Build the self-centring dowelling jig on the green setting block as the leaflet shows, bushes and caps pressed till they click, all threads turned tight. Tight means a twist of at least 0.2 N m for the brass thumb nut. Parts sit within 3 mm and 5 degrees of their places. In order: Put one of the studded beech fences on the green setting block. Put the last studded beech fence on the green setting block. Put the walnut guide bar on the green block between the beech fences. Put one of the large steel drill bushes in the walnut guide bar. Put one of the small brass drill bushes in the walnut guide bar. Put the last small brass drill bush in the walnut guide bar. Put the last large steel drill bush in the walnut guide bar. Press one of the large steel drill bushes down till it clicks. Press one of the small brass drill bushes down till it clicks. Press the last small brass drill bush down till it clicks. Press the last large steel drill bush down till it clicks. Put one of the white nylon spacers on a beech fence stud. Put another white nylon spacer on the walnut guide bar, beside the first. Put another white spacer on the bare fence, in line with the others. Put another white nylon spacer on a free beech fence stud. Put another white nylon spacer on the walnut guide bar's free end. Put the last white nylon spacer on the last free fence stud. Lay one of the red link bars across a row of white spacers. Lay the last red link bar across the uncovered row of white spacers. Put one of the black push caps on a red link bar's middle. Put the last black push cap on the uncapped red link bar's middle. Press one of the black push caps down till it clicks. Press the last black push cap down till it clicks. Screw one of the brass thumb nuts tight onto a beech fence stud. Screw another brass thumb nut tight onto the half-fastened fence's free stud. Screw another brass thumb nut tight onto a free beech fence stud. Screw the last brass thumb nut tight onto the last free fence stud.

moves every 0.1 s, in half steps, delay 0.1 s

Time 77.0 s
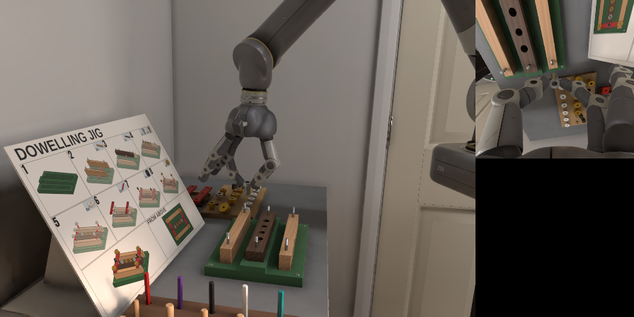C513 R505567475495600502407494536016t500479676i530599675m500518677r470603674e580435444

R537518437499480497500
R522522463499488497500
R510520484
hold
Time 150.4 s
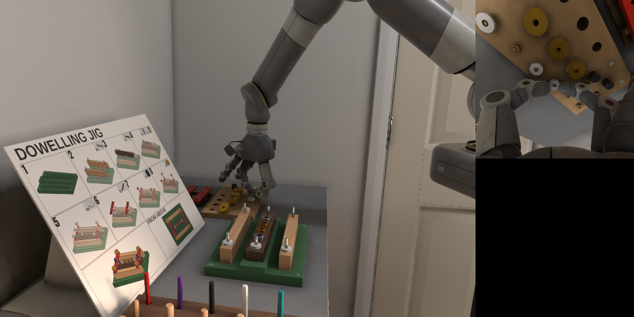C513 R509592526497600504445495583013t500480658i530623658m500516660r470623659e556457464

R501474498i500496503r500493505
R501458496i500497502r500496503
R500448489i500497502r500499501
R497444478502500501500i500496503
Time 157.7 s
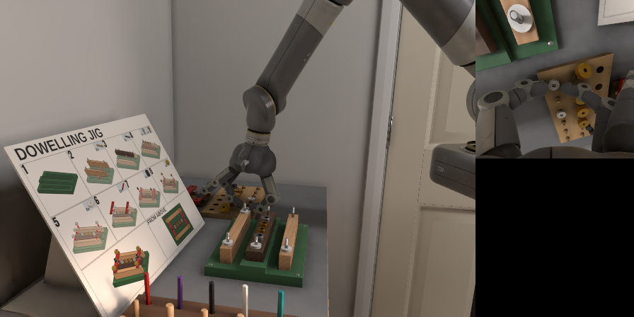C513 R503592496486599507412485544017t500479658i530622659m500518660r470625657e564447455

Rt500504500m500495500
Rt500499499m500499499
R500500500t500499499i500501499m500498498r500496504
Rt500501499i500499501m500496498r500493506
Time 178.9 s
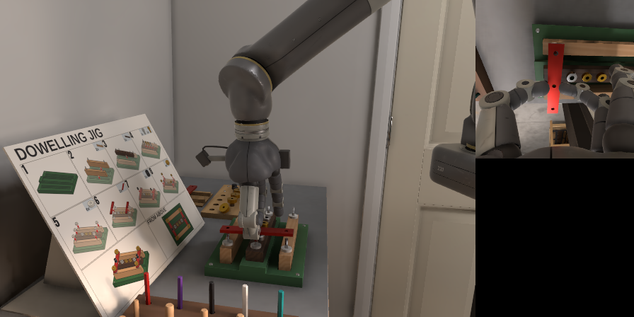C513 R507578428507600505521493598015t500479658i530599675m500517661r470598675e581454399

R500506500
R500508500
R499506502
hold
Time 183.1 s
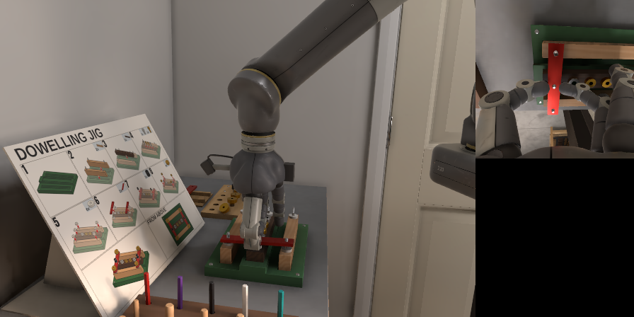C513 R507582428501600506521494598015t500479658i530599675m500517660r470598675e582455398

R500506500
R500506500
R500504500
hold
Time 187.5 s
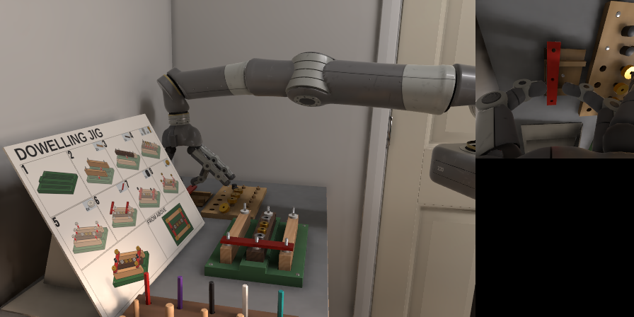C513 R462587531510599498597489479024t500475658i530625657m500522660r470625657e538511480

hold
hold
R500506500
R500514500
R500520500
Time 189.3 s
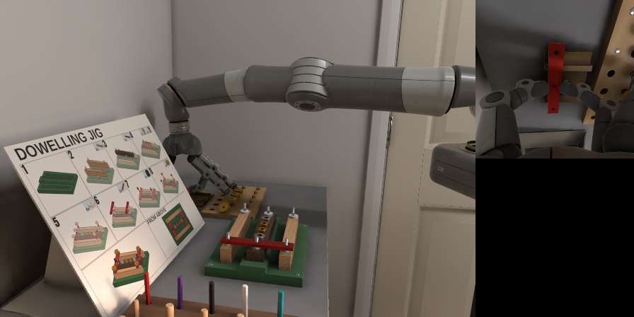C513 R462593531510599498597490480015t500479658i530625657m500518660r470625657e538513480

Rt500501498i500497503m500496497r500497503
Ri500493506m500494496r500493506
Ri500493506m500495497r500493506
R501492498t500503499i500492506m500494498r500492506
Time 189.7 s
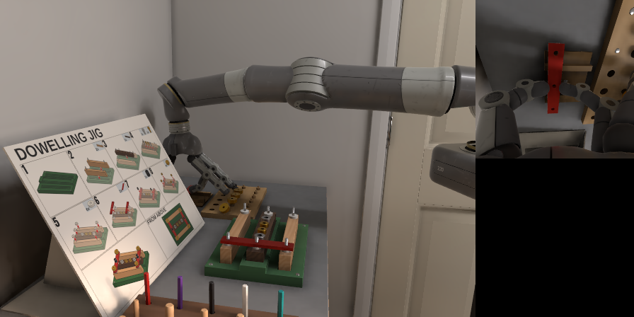C513 R462593531510599498597490480015t500479658i530621660m500517660r470621661e538513480

R501482498500498500500i500492506r500492506
R501466498500492500500i500492506r500492506
R504452495500486500500t500504498i500492505r500492505
R513444488500480500500i500492505r500492505
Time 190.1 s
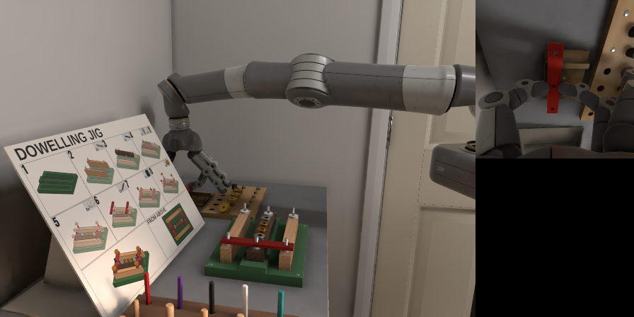C513 R462589530510599498598490482015t500479658i530612667m500516660r470613667e538511479

R521444478500474500500i500492505
R530452468502470501500i500492505r500493504e497434418
R540464459502466501500e501434407
R550478450500460500500e513432405
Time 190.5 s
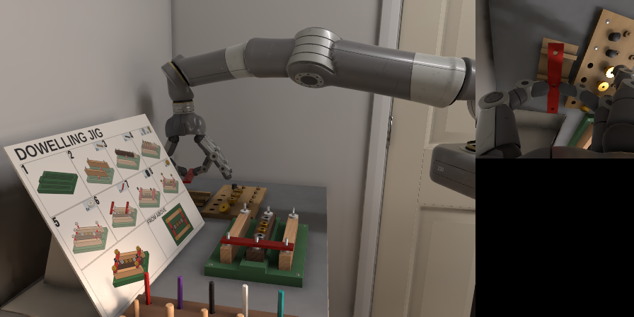C513 R466578526509600500600491501015t500479658i530603673m500516660r470604672e537497465

R559488442500454500500r500497501e521430406
R566494434500448500500
R570498429500440500500r500497501
R573500426500436500500
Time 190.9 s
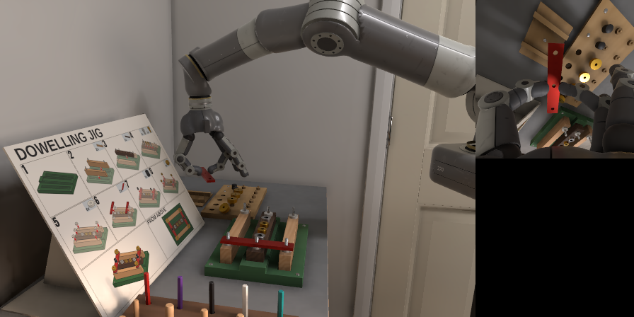C513 R478574514506600503593493535015t500479658i530600674m500516661r470599674e542481444

R574500429498436499500
R572500428498438499500
R572500428498440499500
R573500426498444499500
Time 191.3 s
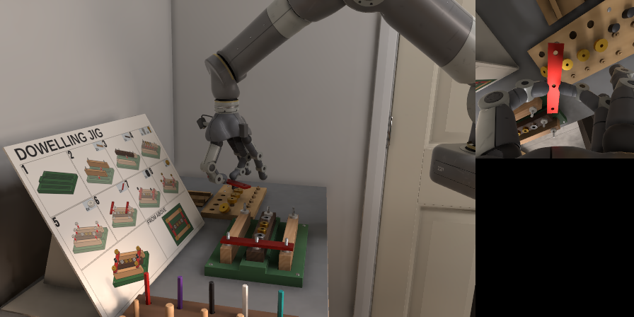C513 R494574498503600505566495575015t500479658i530600674m500516661r470598675e554463430

R572498428498448499500
R566498434498456499500
R559500440498466499500
R543500456499478497500
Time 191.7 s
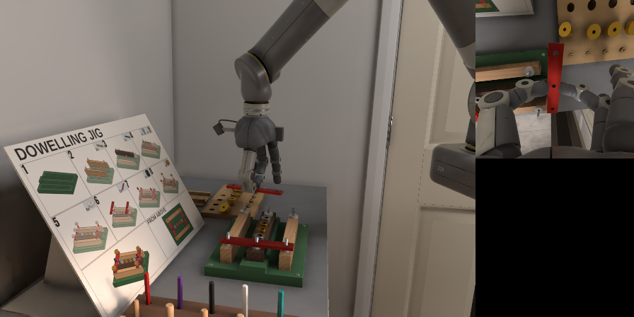C513 R510574482500600504531496595015t500479658i530600674m500516661r470598675e569448425

R526500473499488497500
R512500489
hold
hold
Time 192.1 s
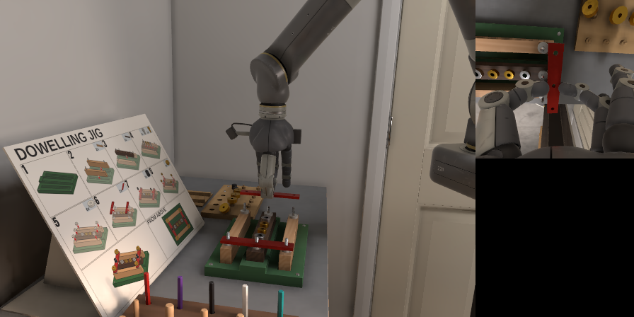C513 R517574475500600504520496598015t500479658i530600675m500516661r470598675e576443424

hold
R498500493501500498500
R497502484502500494500
R496506475505502491500
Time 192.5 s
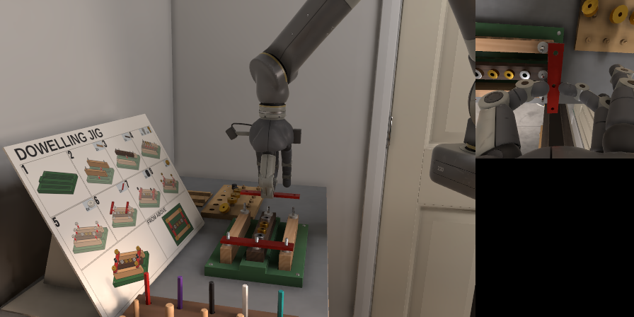C513 R517574474502600504520496598015t500479658i530600675m500516661r470598675e575444422

R495512473507502492500
R496514482504500495500
R498516495
R499516502
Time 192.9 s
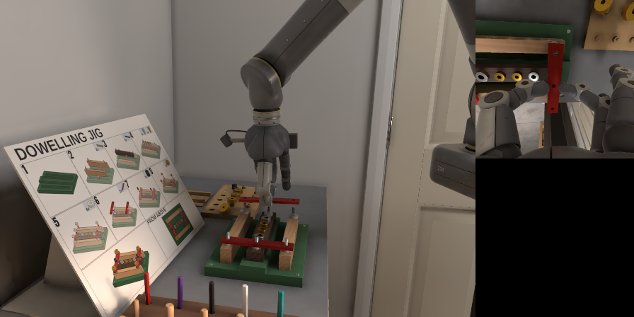C513 R516577470507600507520491598015t500479658i530600675m500516661r470598675e574447417

R502514501
hold
R500502500
hold
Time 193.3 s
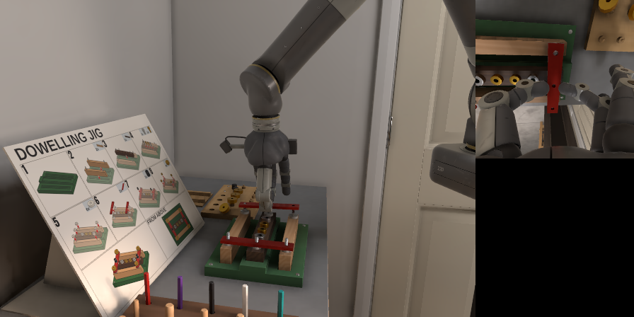C513 R516580470507600507520491598015t500479658i530600675m500516661r470598675e572449417

hold
R501502498
R501506498
R500510500
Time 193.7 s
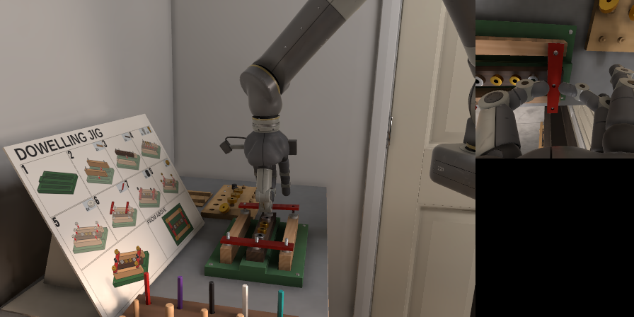C513 R516580470507600507520492598015t500479658i530600675m500516661r470598675e572449417

R499510502
R502508501
hold
R503504499502500505500
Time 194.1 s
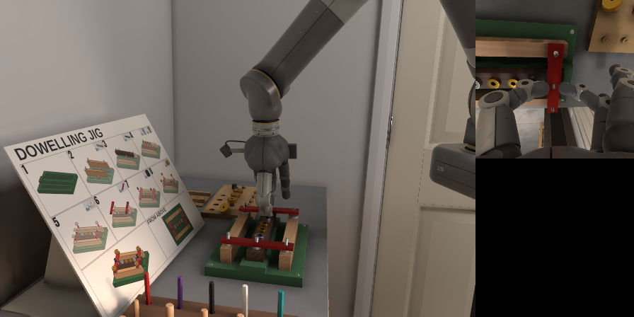C513 R516582470507600507520492598015t500479658i530600675m500516661r470598675e571450417

R503506499503500510500
R502502501501500509500
hold
hold
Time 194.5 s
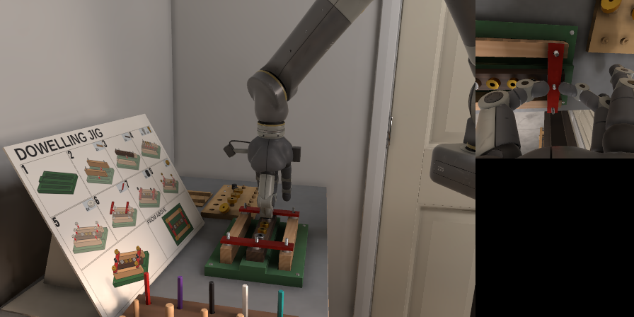C513 R516583470501600508521492597015t500479658i530600675m500516661r470598675e573449417

hold
R500500500t500503499m500495497
Rt500501500m500498499
Rt500499500m500501500
Rt500498500m500503500
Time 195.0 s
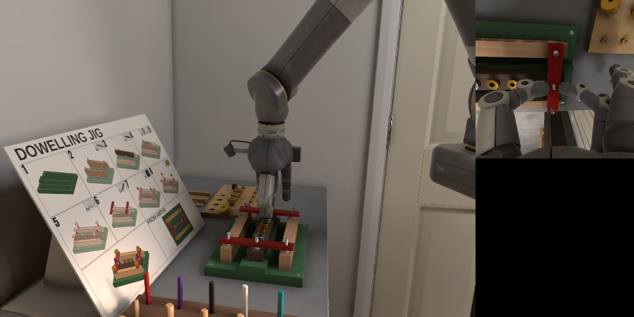C513 R516583470501600508521492597015t500479658i530600675m500516661r470598675e573448417

Rt500496500m500504500
Rt500495500m500504500
Rm500503500
Rt500496500
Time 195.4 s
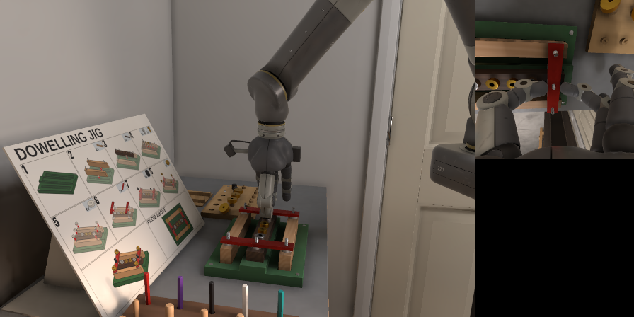C513 R516583470501600508521492597020t500476658i530600675m500520661r470598675e573448417

hold
R500494500
R500484500t500498501
R500470500t500501501i500508495m500501500r500509495e515490493
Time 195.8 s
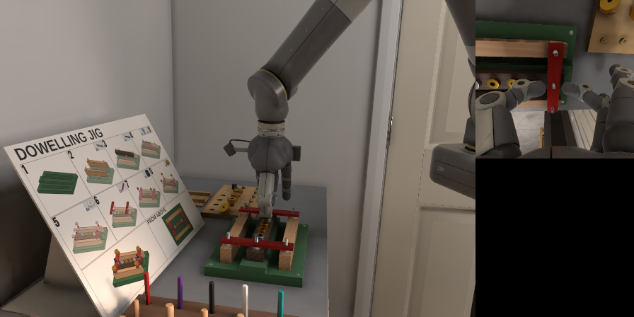C513 R516582470501600508521492597025t500473657i530600675m500521661r470598675e573448417

R500462500t500502501i500515491r500518490
R501466498t500503500i500519487r500520488
R500478500i500514490r500516489
R499490502i500509492r500510492
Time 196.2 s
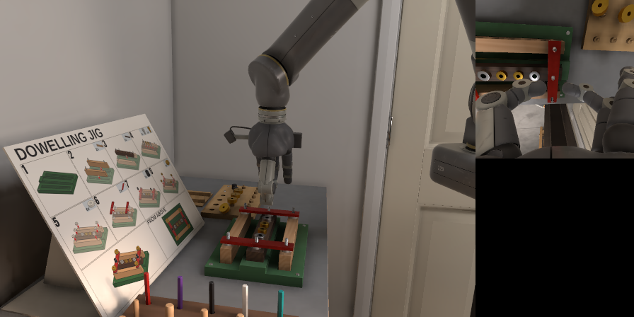C513 R516575470501600508521492597025t500475658i530615665m500522661r470616665e577445417

Ri500507494r500506494
hold
Rr500503497
hold
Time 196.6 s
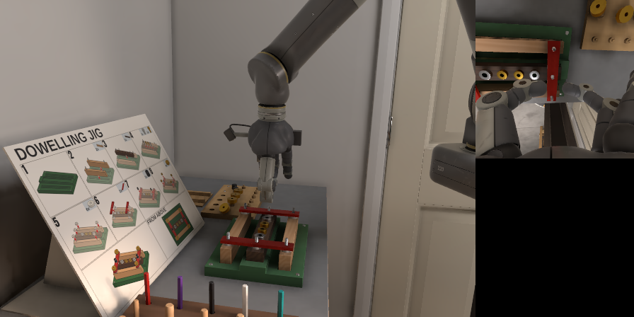C513 R516574470501600508521492597024t500475658i530624657m500522661r470620661e578445417

Rt500492508m500508507r500505496
Rt500474518m500529517r500505496
Rt500449520m500546518
Rt500446512m500553510r500501499
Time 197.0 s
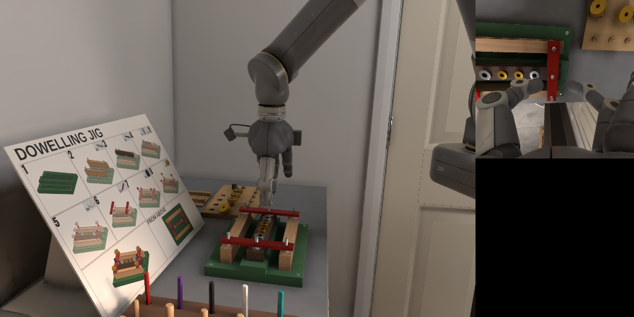C513 R516574470501600508521492597055t500462670i530624657m500540674r470624658e578445417

Rt500460503r500501499
Rt500474496m500524497
Rm500511498
hold
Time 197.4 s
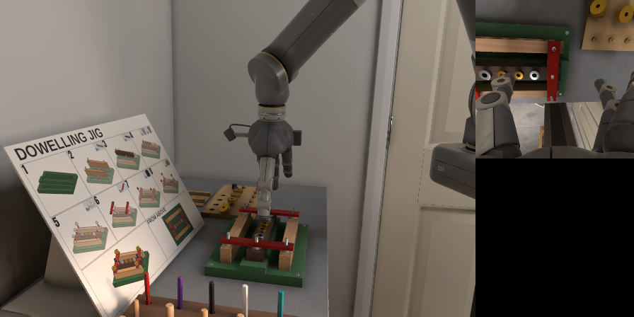C513 R516574470501600508521492597152t500412677i530624657m500587679r470623658e578445417

Rt500501499m500496500
R499494508500502500500t500510499m500488500
R495488521t500511500m500488500
R487488548498506499500t500511499m500489499
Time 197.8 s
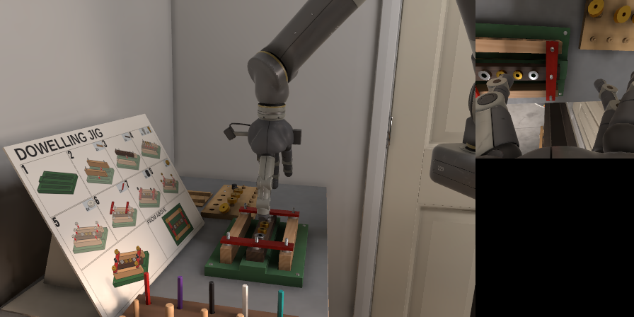C513 R516573471501600508521491597143t500416676i530624657m500581679r470623658e578445417

R481492572498510499500t500508500m500489500
R476496587497514501500t500507500m500489500
R474498592497516501500t500506500m500488500
R475498595497518501500t500507500m500488500
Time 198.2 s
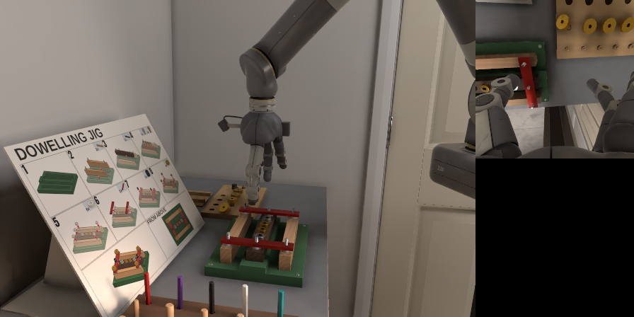C513 R511571490502600506531493595117t500426676i530624657m500566678r470623658e568448427

R474500597497520501500t500507500m500488500
R474500597497520503500t500508499m500488500
R474500597497520503500t500508499m500488500
R474500597497520503500t500509500m500488500
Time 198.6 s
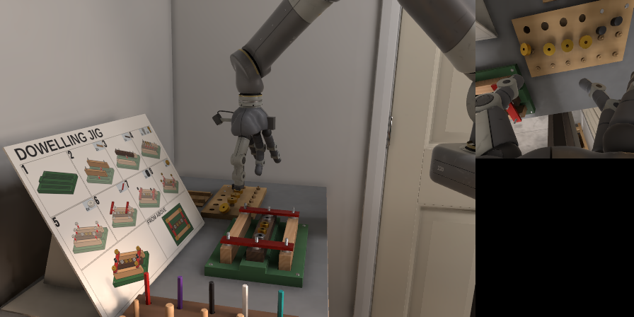C513 R506571509502600503544496590097t500433676i530624657m500553678r470623658e560453437

R475500595499522502500t500509500m500488500
R475500595499520502500t500510500m500488500
R475504593499518504500t500510500m500488500
R479512584499516504500t500510500m500488500
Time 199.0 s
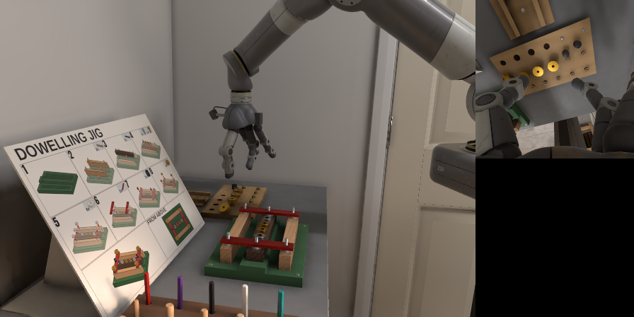C513 R500572530502600502557498582073t500443676i530624657m500539678r470623658e551462452

R482522570499512504500t500511500m500488500
R486534552499510502500t500512500m500488500
R489544536499508502500t500512500m500495500
R493540519501504503500t500512500m500495500e487532512
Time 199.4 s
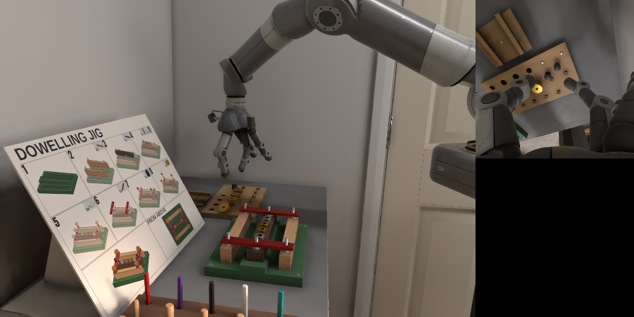C513 R496578544501600500565500576047t500455676i530624657m500525678r470623658e546472466

R500528506501502503500t500512500
R501514498t500512500
Rt500512500
Rt500502499i500499501m500496498r500501499
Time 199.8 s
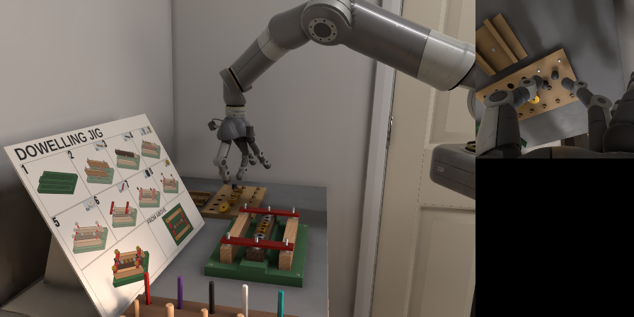C513 R496583546500600500566500575029t500470676i530624657m500522678r470623658e544477468

Rt500503500i500500499m500499500
Rt500502499i500499500m500498499
Rt500506499i500496503m500495499r500499500
Rt500501500i500501499m500501500r500502498
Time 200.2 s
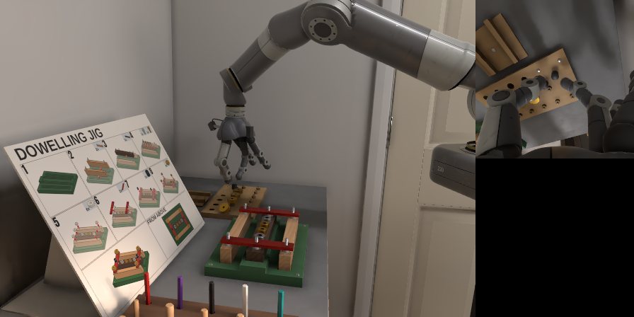C513 R496583546500600500566500575024t500473676i530623658m500520677r470622659e544477468

Rt500502499i500500501m500497499r500502498
Rt500501501i500503498m500504501r500505496
R501506503500502500500r500505496
R501512503
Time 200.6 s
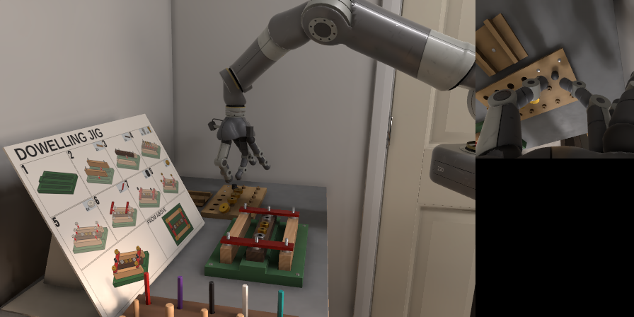C513 R496583546500600500566500575021t500475675i530625657m500519677r470622660e544477468

R500520500i500501499
R500522500
R500520500r500502498
R502514501
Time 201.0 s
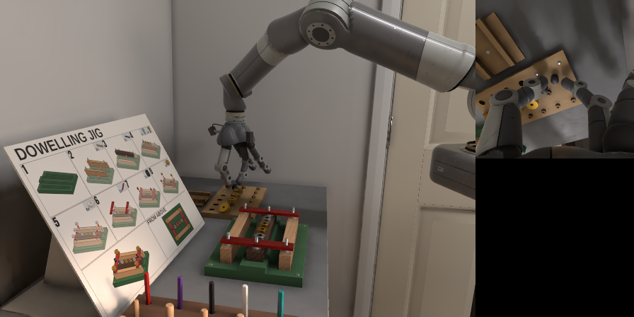C513 R496588546500600500567500575023t500476676i530623659m500521678r470623658e543479469

R502508501
R500502500
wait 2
Rt500505500m500496500r500502498
Rt500506500
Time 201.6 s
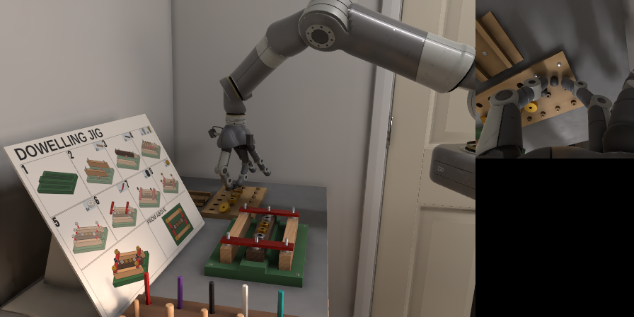C513 R496589546500600500567500575022t500476676i530623659m500521678r470623659e543480469

Rm500496500
Rt500506500m500496500
Rt500506500m500495500
Rt500503499i500501499m500496499r500502498
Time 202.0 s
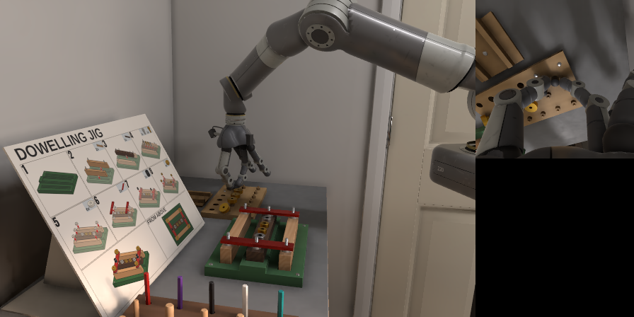C513 R496589546500600500567500575013t500482676i530623659m500518678r470622660e543480469

Rt500503498i500497502m500494497r500498501
R500494500i500495504r500496503
R500480500t500506498i500495504m500492497r500496503
R501460496i500498502m500492498r500498501
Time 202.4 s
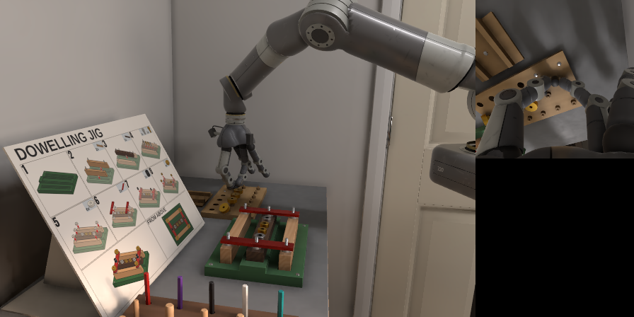C513 R496588546500600500567500575012t500482676i530616665m500517678r470615665e543480469

R503446492
R504442482
R506442470i500499500r500504497
R511450457
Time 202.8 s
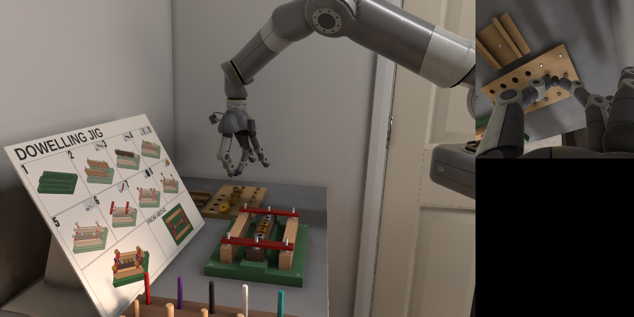C513 R496576543499600500567500575011t500483676i530615665m500517678r470609669e546473466

R516462444i500498501
R518478432i500495503r500504497
R519490422i500493504
R523496411e523468428
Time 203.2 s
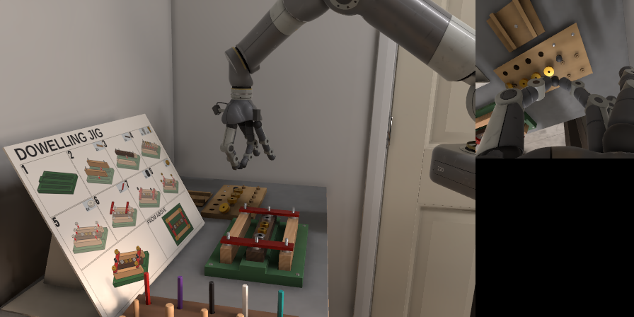C513 R500569528499600500567500575011t500483676i530609669m500517678r470610669e552461452

R526498403
R527500401
R527502401
R527500401
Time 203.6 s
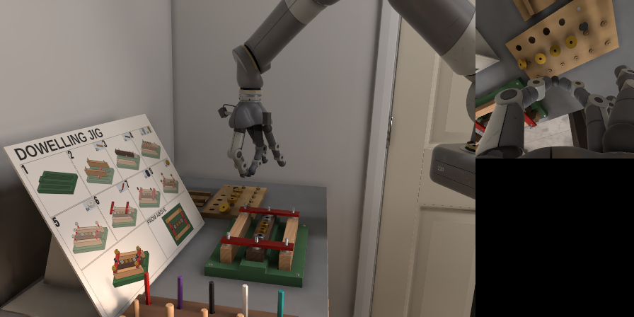C513 R506569506499600500567500575011t500483676i530606670m500517678r470610669e560454436

R525500399
R525500401
R526500403
R524500409
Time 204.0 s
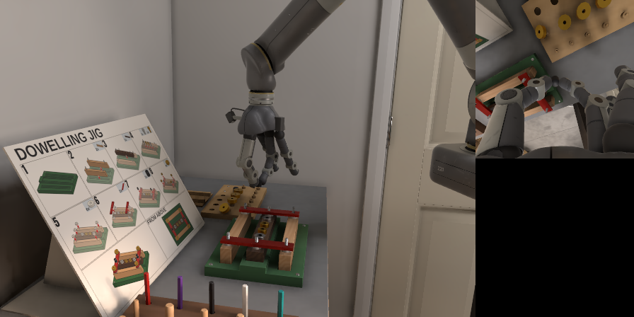C513 R512569484499600500567500575011t500483676i530606670m500517678r470610669e570448422

R522500419e541490451
R515500440
R509500463
R505500485
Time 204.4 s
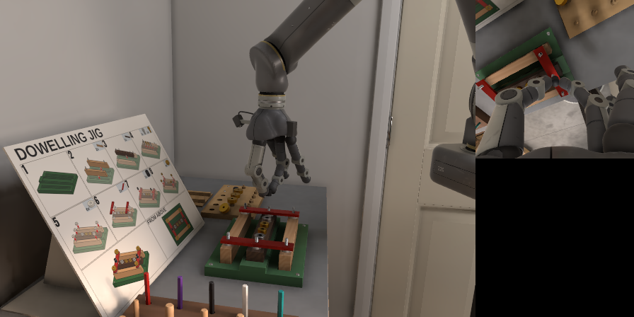C513 R516569470499600500567500575011t500483676i530606670m500517678r470610669e577446415

R501500498
hold
hold
R501510498507500498500
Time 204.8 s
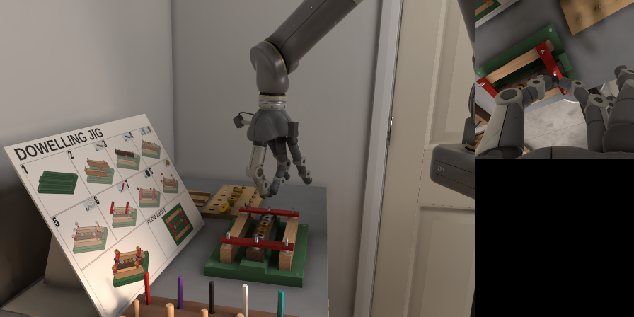C513 R516569469500600500567500575011t500483676i530606670m500517678r470610669e578446414

R499522496512500496500
R498528495
R498528499503500499500
R501524503
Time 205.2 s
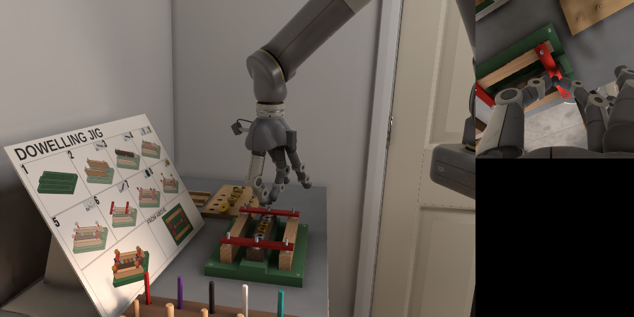C513 R516574469502600506567495574011t500483676i530606670m500517678r470610669e576450410

R502518501
R501510498
hold
hold
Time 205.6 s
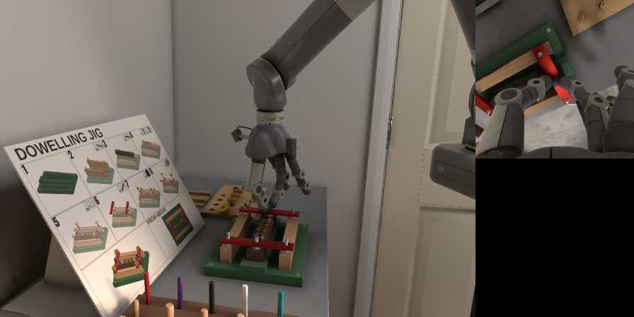C513 R516577469502600506567494574011t500483676i530606670m500517678r470610669e574452410

Rt500502500m500496499r500502499
Rt500501500m500499500r500501500
Rt500499500m500501500
Rt500497500m500503500
Rt500496500m500504500
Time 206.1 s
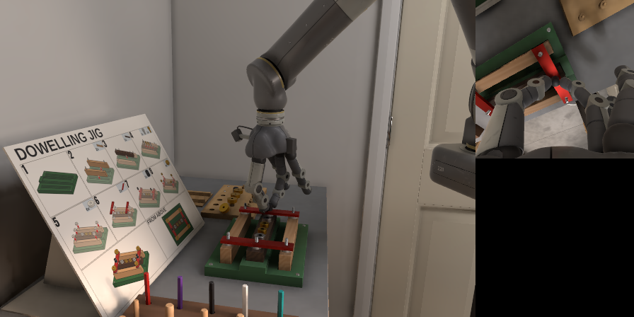C513 R516577469502600506567495574014t500482676i530606670m500519679r470611668e574452410

Rt500494499i500505497m500504499r500504497
Ri500511493m500502499r500508494
Ri500513491r500506495
Ri500512491r500506496
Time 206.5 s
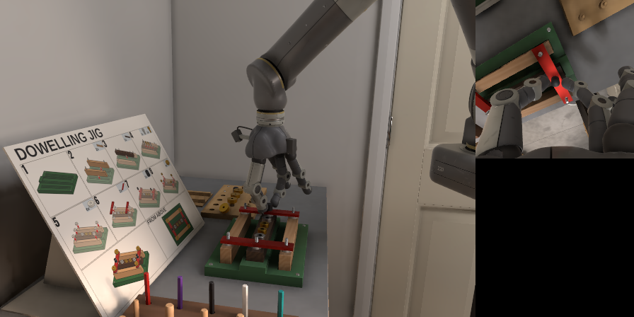C513 R516577469502600506567495574022t500477676i530613666m500522678r470614666e574452410

Ri500508493r500507494
R500494500i500506496r500508493
R500482500
R499472508500490500500m500499500
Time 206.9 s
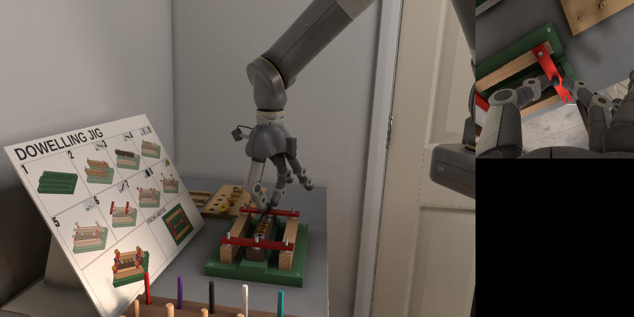C513 R516576469502600506567494574023t500476675i530623658m500522678r470620661e574452410

R496466522500476500500r500505496
R488468545500458500500
R480478567498434499500r500504496
R478486581498418499500
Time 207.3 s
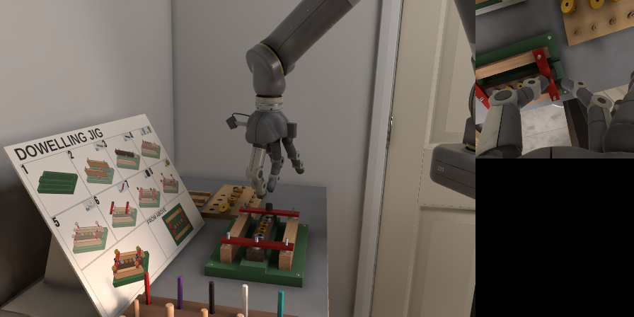C513 R513569478500600506538495592023t500476675i530624657m500521678r470624658e575445420

R477494583497412501500r500501499
R480498576497410501500
R481498572498408499500
R482498568500408500500
